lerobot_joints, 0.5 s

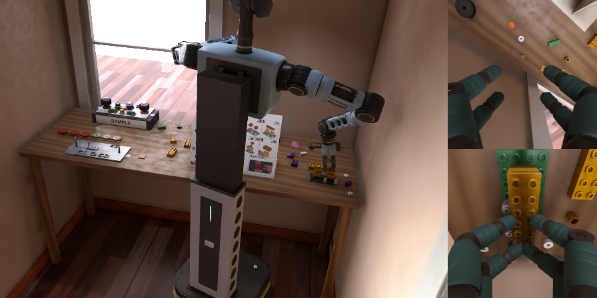R joints 41 77 -91 117 42 -61 40, 307 -365 875, 7 -18 -98, 95 31 1, 13, tips 19 -13 130, 19 17 131, -19 6 127, -19 -6 127. L joints 65 49 -62 110 78 -104 18, 449 199 1124, 0 0 -100, -79 61 0, 47, tips 19 31 131, 19 -32 131, -19 -31 131, -19 31 131. Torso joints 863. Base. Camera -1383 -671 1904, 77 39 -50, 48 -88 5
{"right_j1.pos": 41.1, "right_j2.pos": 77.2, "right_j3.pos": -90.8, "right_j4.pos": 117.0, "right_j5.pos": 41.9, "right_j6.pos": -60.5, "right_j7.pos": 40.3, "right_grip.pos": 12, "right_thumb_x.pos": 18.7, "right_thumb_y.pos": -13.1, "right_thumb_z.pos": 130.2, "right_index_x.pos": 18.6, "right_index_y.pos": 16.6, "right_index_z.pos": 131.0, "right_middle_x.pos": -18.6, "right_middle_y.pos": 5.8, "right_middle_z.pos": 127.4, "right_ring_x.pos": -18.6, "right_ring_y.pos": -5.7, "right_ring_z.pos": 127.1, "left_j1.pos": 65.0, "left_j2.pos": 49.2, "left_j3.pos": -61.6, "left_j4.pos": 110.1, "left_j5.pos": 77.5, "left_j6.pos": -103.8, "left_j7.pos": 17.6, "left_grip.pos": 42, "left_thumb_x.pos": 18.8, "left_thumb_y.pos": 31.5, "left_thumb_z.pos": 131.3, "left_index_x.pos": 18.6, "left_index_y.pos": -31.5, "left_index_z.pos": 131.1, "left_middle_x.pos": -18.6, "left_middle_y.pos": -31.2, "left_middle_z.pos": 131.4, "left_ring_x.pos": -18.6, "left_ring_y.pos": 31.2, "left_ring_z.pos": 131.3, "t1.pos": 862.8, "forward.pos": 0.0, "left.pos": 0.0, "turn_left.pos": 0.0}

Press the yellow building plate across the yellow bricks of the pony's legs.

{"right_j1.pos": 43.4, "right_j2.pos": 75.5, "right_j3.pos": -94.9, "right_j4.pos": 114.2, "right_j5.pos": 41.5, "right_j6.pos": -58.2, "right_j7.pos": 40.8, "right_grip.pos": 0, "right_thumb_x.pos": 18.7, "right_thumb_y.pos": 0.7, "right_thumb_z.pos": 124.2, "right_index_x.pos": 18.6, "right_index_y.pos": -6.6, "right_index_z.pos": 120.9, "right_middle_x.pos": -18.6, "right_middle_y.pos": -5.2, "right_middle_z.pos": 121.4, "right_ring_x.pos": -18.6, "right_ring_y.pos": 5.3, "right_ring_z.pos": 122.1, "left_j1.pos": 65.1, "left_j2.pos": 48.9, "left_j3.pos": -61.7, "left_j4.pos": 109.7, "left_j5.pos": 77.4, "left_j6.pos": -103.9, "left_j7.pos": 17.5, "left_grip.pos": 42, "left_thumb_x.pos": 18.7, "left_thumb_y.pos": 30.6, "left_thumb_z.pos": 131.4, "left_index_x.pos": 18.6, "left_index_y.pos": -32.2, "left_index_z.pos": 131.1, "left_middle_x.pos": -18.6, "left_middle_y.pos": -31.4, "left_middle_z.pos": 131.5, "left_ring_x.pos": -18.6, "left_ring_y.pos": 31.0, "left_ring_z.pos": 131.3, "t1.pos": 862.7, "forward.pos": 0.0, "left.pos": 0.0, "turn_left.pos": 0.0}
